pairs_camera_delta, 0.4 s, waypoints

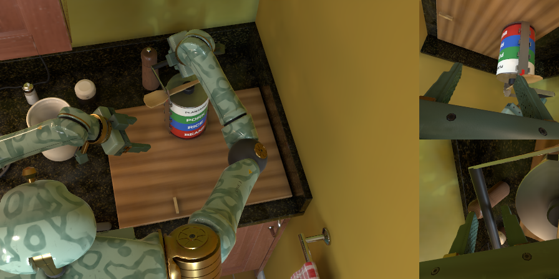R -93 -223 1531, -29 -3 96, 36 92 14, 34. L -178 -14 1386, 58 7 81, -45 -80 39, 75. Base. Camera 1489, 5 -47 -88

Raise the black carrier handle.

R: position x=+0 y=+1 z=+0 grip=-24 | L: position x=+0 y=+0 z=+0 | base forward=+0 left=+0 turn_left=+0.0
